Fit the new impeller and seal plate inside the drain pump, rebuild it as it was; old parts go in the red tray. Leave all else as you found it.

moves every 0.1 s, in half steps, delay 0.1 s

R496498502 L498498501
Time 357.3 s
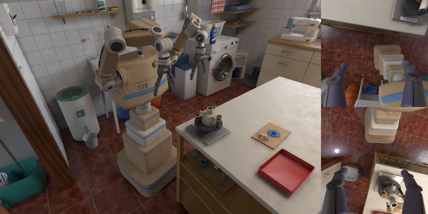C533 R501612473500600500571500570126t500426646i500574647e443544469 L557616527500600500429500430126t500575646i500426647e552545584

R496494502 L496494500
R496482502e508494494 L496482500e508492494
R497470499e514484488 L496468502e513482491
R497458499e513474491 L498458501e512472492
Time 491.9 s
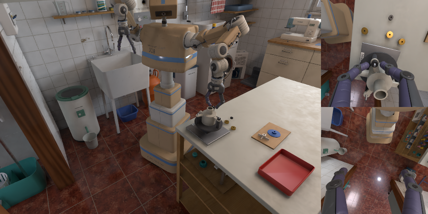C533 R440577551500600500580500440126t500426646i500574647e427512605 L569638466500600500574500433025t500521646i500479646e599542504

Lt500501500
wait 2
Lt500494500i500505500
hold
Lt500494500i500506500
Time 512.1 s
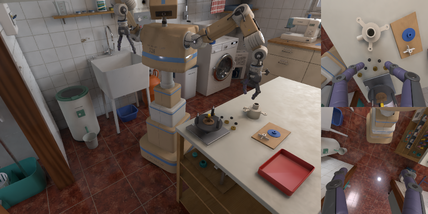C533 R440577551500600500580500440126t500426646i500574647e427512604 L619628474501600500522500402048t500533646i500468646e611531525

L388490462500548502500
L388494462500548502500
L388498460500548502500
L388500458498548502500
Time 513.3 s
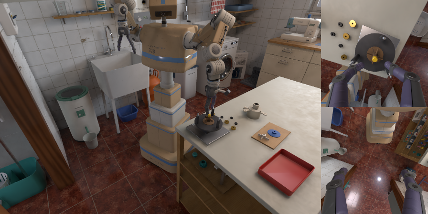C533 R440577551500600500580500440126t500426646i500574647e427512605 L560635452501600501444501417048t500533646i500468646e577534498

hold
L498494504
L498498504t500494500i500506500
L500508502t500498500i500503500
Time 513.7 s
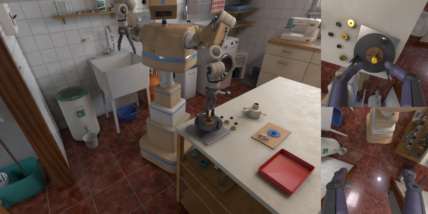C533 R440577551500600500580500440126t500426646i500574647e427512605 L560637451500600500443500418048t500533646i500468646e577534498

L500520502498498500500t500491498i500514497
L500522502t500495500i500505500
L500520504i500504501
L500514504t500498501i500500501
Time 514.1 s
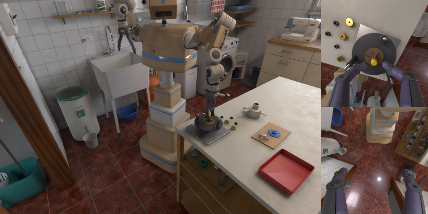C533 R440577551500600500580500440126t500426646i500574647e427512605 L560640451500600500444500417031t500525645i500478645e577537497

L500510504t500494499i500510498
Lt500499500i500501500
Lt500492498i500512497
Lt500502501i500496501
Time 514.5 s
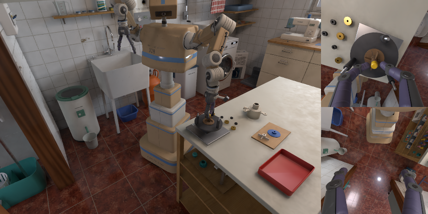C533 R440577551500600500580500440126t500426646i500574647e427512605 L560644451500600500444500417022t500521645i500482645e577538496

Lt500502501
Lt500498501i500496501
Li500498501
Lt500495500
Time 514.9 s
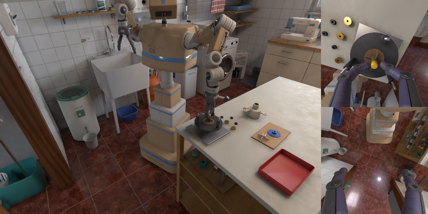C533 R440577551500600500580500440126t500426646i500574647e427512605 L560643451500600500444500417025t500521646i500480646e577538496

Lt500495500
Lt500496500
Lt500495500
Lt500495498i500509497
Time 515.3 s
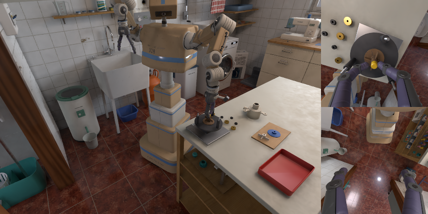C533 R440577551500600500580500440126t500426646i500574647e427512605 L560643451500600500444500417019t500515646i500479647e577538496

Lt500481490i500530486
Lt500467478i500547468
L500492504t500459467i500552453
L500486504i500551454
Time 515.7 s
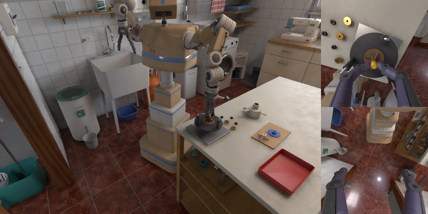C533 R440577551500600500580500440126t500426646i500574647e427512605 L560644451500600500444500417009t500512645i500486644e577538496

L498484506t500459467i500551454
L498484506t500461469
L500490504
L500492500
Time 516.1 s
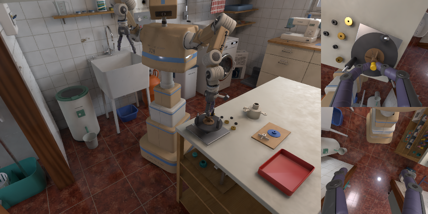C533 R440577551500600500580500440126t500426646i500574647e427512605 L560642452500600499444500417007t500510644i500486644e577537496

L500494502
L500492504i500552453
hold
L498490502
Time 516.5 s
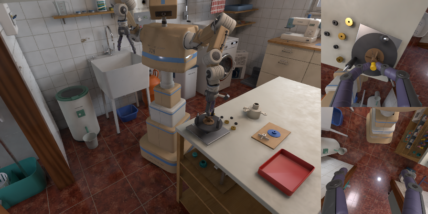C533 R440577551500600500580500440126t500426646i500574647e427512605 L561641451500600500444500417007t500510644i500486644e577537497

L498490502
L500490502
L500490504
L500488504
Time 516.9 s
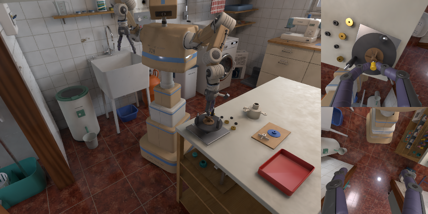C533 R440577551500600500580500440126t500426646i500574647e427512605 L560640451500600500444500417007t500510644i500486644e577536497

L500482504
L500478504
L500478504
L500480502
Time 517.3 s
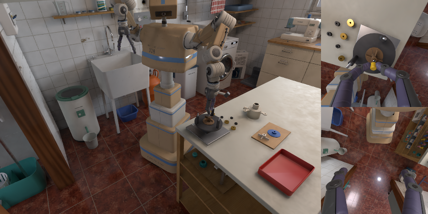C533 R440577551500600500580500440126t500426646i500574647e427512605 L560637451500600500444500417007t500510644i500486644e578535498

L500486502
hold
hold
hold
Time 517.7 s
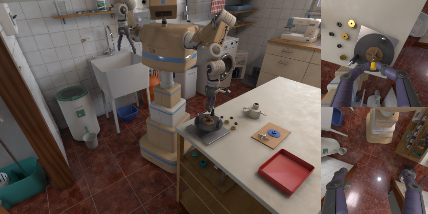C533 R440577551500600500580500440126t500426646i500574647e427512605 L560635451500600500444500417007t500510644i500486644e578533499

L520504503500498500500t500465476i500549460
L544516502500494500500t500469481i500544468
L574530500500488500500t500474485i500539475
L598540499500482500500t500479489i500532482
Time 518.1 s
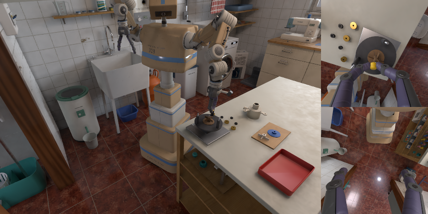C533 R440577551500600500580500440126t500426646i500574647e427512605 L565637451500600500446500416007t500510644i500486644e580535499

L610544498500476500500t500484493i500524488
L614546498498474500500t500489496i500517493
L610548498498474498500t500490496i500515494
L608554499500474498500t500490496i500513495
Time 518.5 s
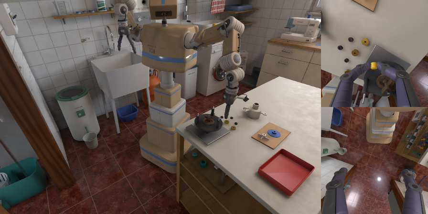C533 R440577551500600500580500440126t500426646i500574647e427512605 L587647450499600500460500409009t500512645i500487644e591543499

L600560499500478500500t500491496i500511495
L590566499498480500500i500511496
L560560499498486498500t500492497i500510496
L530550502498492498500
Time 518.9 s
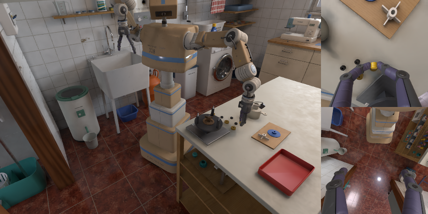C533 R440577551500600500580500440126t500426646i500574647e427512605 L606658449499600501474500403009t500512645i500486645e597557497

L508536504498496498500
L500522504498498500500i500510497
L498506504t500493498i500507498
Lt500496499i500503499
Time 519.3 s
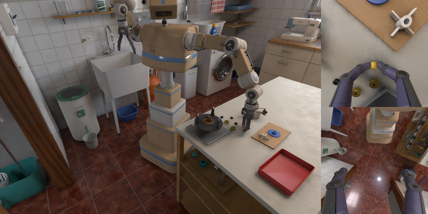C533 R440577551500600500580500440126t500426646i500574647e427512605 L613669449500600500480500402010t500512646i500486645e596565496

Li500506498
Lt500495498i500508497
Lt500496499i500507498
L498498504t500499499i500502499
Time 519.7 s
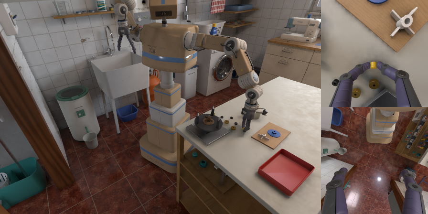C533 R440577551500600500580500440126t500426646i500574647e427512605 L613669449500600499480499402011t500512646i500484646e597565496

Lt500501500i500499500
Lt500504500i500497500
L498494504t500506501i500495500
L498474504t500513501i500491501
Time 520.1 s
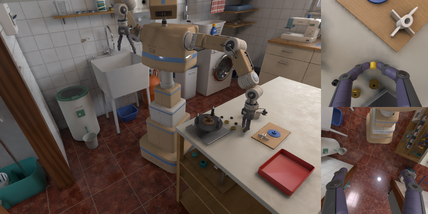C533 R440577551500600500580500440126t500426646i500574647e427512605 L613669449500600500480499402013t500512645i500483646e596565496

L492448504t500513501i500493501
L468424506500504500500t500507500i500498501
L440414509500508500500t500501500
L418414510500510498500t500498500
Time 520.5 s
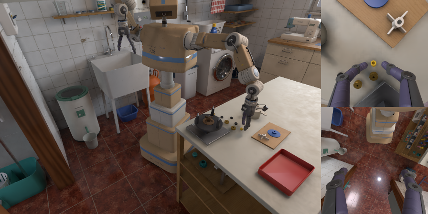C533 R440577551500600500580500440126t500426646i500574647e427512605 L610661449499600499479499402033t500526646i500476647e597557498

L402418509502512498500
L394428509502512500500
L388434510502512502500
L386438510502514502500
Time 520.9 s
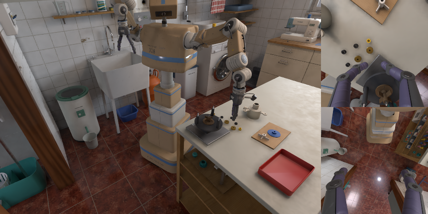C533 R440577551500600500580500440126t500426646i500574647e427512605 L591644450500600499471499404030t500524646i500477647e592542500

L388446510502512500500
L396466509500510500500
L416490508500508502500
L450514505
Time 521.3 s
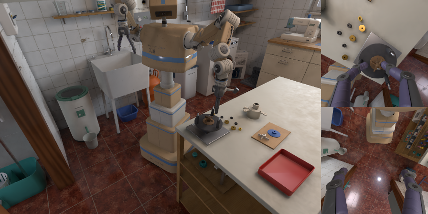C533 R440577551500600500580500440126t500426646i500574647e427512605 L567634451501600499463500407030t500524646i500477647e582534500

L480530503
L496522504
hold
hold
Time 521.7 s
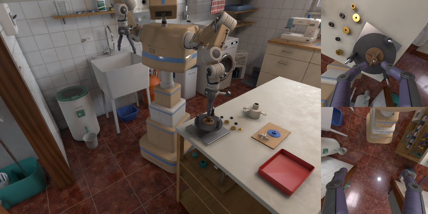C533 R440577550500600500580500440126t500426646i500574647e427512604 L560639451500600500461500408030t500524646i500477647e579536497

hold
L500512502t500499500i500502500
L500528502500502498500i500501500
L500534502
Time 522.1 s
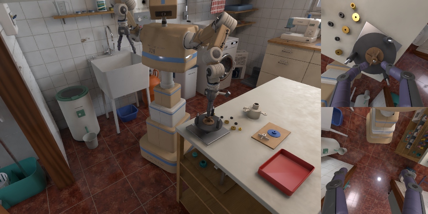C533 R440577551500600500580500440126t500426646i500574647e427512605 L560640452500600500461499408029t500523646i500477647e579537497

L500530502500500500500
L500522504
L500514504
hold
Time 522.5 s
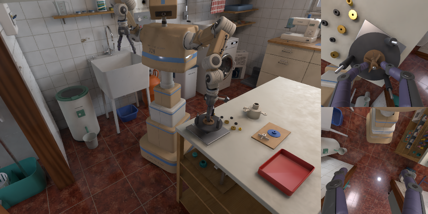C533 R440577551500600500580500440126t500426646i500574647e427512605 L560647451500600500460500408028t500523646i500478647e577541494

hold
hold
hold
Lt500495500i500505500
hold
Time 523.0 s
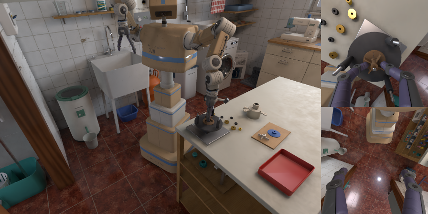C533 R440577551500600500580500440126t500426646i500574647e427512605 L560648451500600500460500408028t500523646i500478647e577542494

Lt500495500i500505500
Lt500495500i500505500
Lt500495500i500505500
Lt500499500i500506500
Lt500491496i500514494
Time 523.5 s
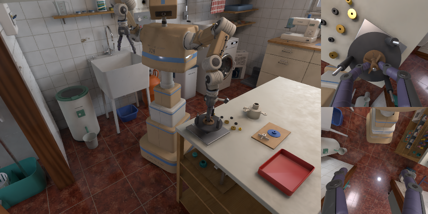C533 R440577551500600500580500440126t500426646i500574647e427512605 L560648451500600500460500408015t500516647i500484647e577542494

Lt500473485i500538476
Lt500459471i500552453
Lt500457466i500554446
L500492504t500458467
L500488504t500459468i500554447
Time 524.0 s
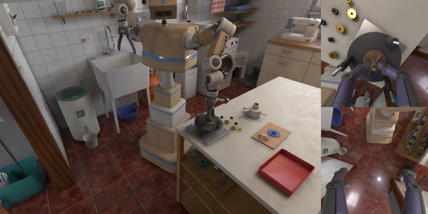C533 R440577551500600500580500440126t500426646i500574647e427512605 L560648451500600500460500408009t500513645i500487646e577542494

L500484504
L500484504
L500484504
L500486504
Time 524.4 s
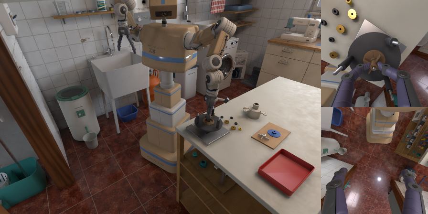C533 R440577551500600500580500440126t500426646i500574647e427512605 L560647451500600500460500408009t500513644i500487646e578541495

L500486504
L500482504
L500480504
L500484504
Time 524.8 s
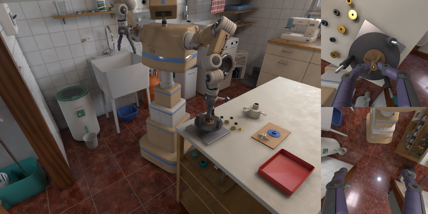C533 R440577551500600500580500440126t500426646i500574647e427512605 L560646451500600500460500408009t500513644i500487646e578540495

L500486504
L500486504
L500484504
L500482504
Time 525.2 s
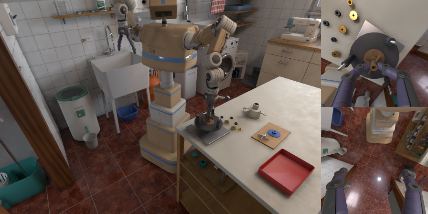C533 R440577551500600500580500440126t500426646i500574647e427512605 L560645451500600500460500408009t500513644i500487646e578539495

L500478504
L500474504
L498472504
L498472504
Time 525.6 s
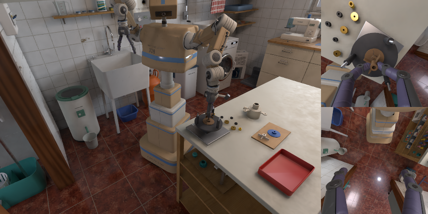C533 R440577551500600500580500440126t500426646i500574647e427512605 L560642451500600500460500408009t500512644i500487646e578538496

L500474504
L500478504t500460470i500555446
L500484502
L500486502
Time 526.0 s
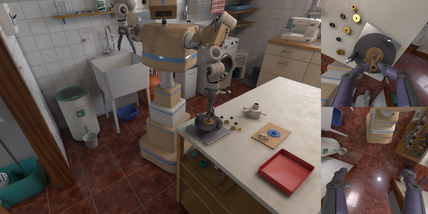C533 R440577551500600500580500440126t500426646i500574647e427512605 L560638452500600500460500408009t500512644i500486646e578535498

L500488504
hold
L500496504
hold
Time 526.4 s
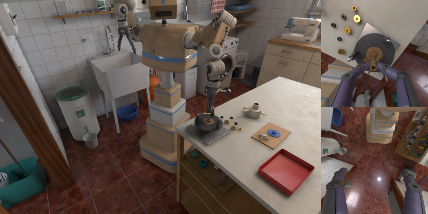C533 R440577551500600500580500440126t500426646i500574647e427512605 L560635451500600500460500408009t500512644i500486646e578534498

L500494502
L500482504
L500468504
L498460504
L498464504
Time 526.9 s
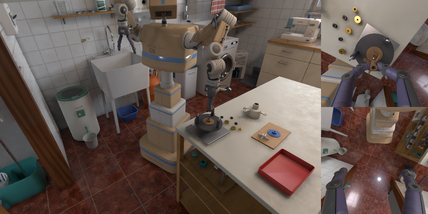C533 R440577551500600500580500440126t500426646i500574647e427512605 L561633451500600500460500408009t500512644i500486646e578533499

L500478504
L500490502
hold
hold
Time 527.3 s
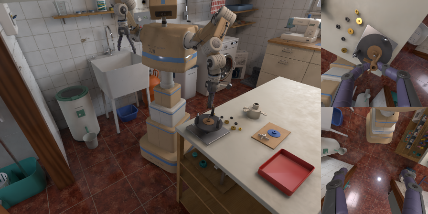C533 R440577551500600500580500440126t500426646i500574647e427512605 L560628451500600500460500408009t500512644i500486646e578530501

E502500
E519500
E548500
L500496504 E582500
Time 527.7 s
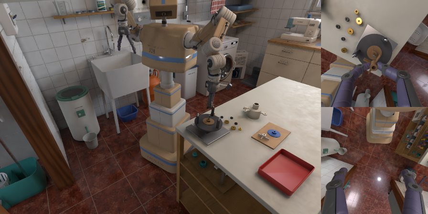C533 R440577551500600500580500440126t500426646i500574647e427512605 L560628451500600500460500408009t500512644i500486646e578530501

E606500
E612500
Lt500461471i500555445 E598500
E566500
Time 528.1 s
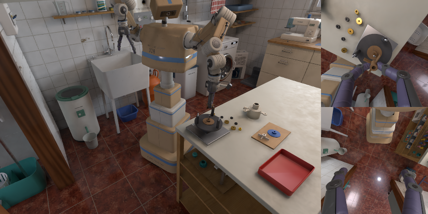C533 R440577551500600500580500440126t500426646i500574647e427512605 L560628451500600500460500408009t500512644i500486646e578530501

hold
hold
hold
hold
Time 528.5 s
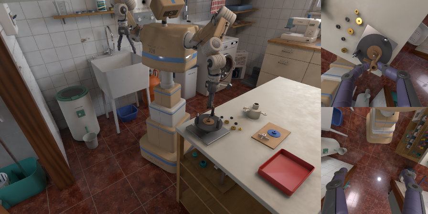C533 R440577551500600500580500440126t500426646i500574647e427512605 L560628451500600500460500408009t500512644i500486646e578530501

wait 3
B501500500
B504499502
B508499504
B511499506
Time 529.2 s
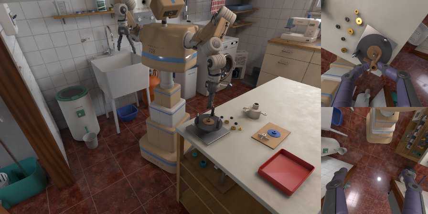C533 R440577550500600500580500440126t500426646i500574647e427512604 L560628451500600500461500408009t500512644i500486646e578530500

B515498508
B519497509
B522497511
B525497513
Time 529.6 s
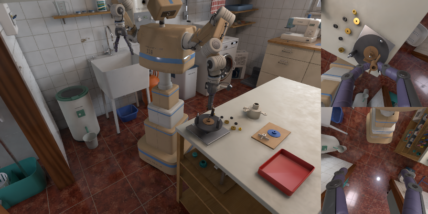C533 R436577543500600500582500442126t500426646i500574647e422512597 L559628447500600500463500407009t500512644i500486646e575530497

B528497514
B531496515
B534496517
B536496519
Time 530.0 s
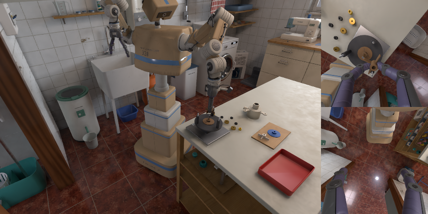C533 R431577533500600500584500445126t500426646i500574647e415512585 L558628442500600500466500406009t500512644i500486646e572530492

Lt500461472i500555444 B539495520
B542495521
B543495521
B545495523
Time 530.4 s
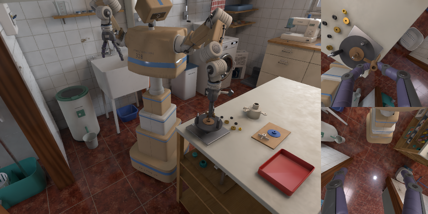C533 R423577514500600500587500451126t500426646i500574647e405512568 L556628431500600500473500404009t500512644i500486646e567530484

B545495523
B547495524
B548494524
B549494525
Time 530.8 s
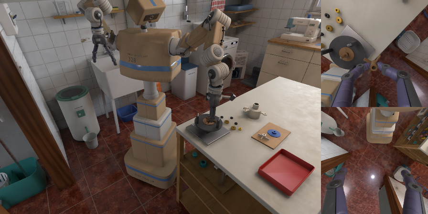C533 R417577496500600500590500457126t500426646i500574647e395512547 L554628422500600500479500402009t500512644i500486646e562530474

B549494525
B549495524
B549495524
B549494525
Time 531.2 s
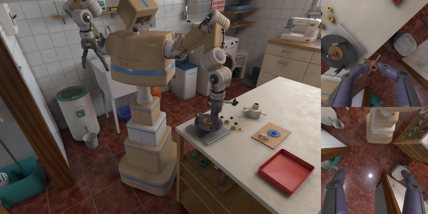C533 R410577472500600500593500464126t500426646i500574647e385512523 L553628409500600500487500401009t500512644i500486646e557530463

B547494524
B548495524
B546495523
B545495523
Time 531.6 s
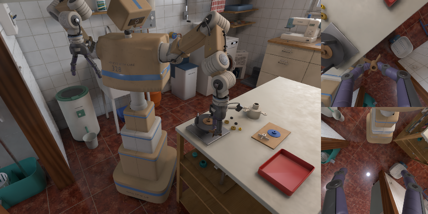C533 R407577452500600500595500470126t500426646i500574647e377512499 L553628399500600500493500400009t500512644i500486646e554530451

B543495522
B540495520
B538495519
B537496518
